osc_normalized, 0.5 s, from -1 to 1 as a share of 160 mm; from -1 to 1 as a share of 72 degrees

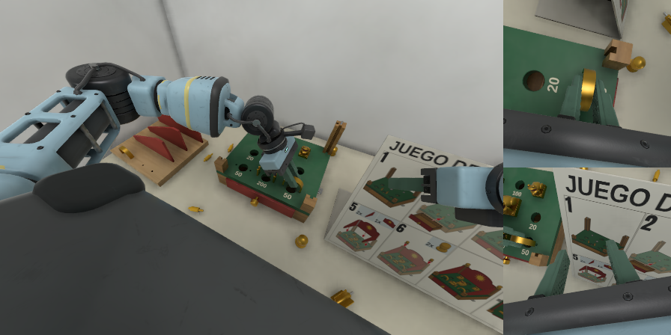R 465 -145 247, 52 24 -82, 43 -90 0, 49. L 466 55 117, 0 -57 -82, -100 1 -1, 15. Base. Camera 179 36 506, 55 29 -78, 47 -88 0

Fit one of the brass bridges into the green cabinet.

[0.000, 0.000, 0.000, 0.000, 0.000, 0.000, 0.10, -0.002, 0.002, -0.082, 0.000, 0.000, 0.000, 0.98, 0.000, 0.000, 0.000]
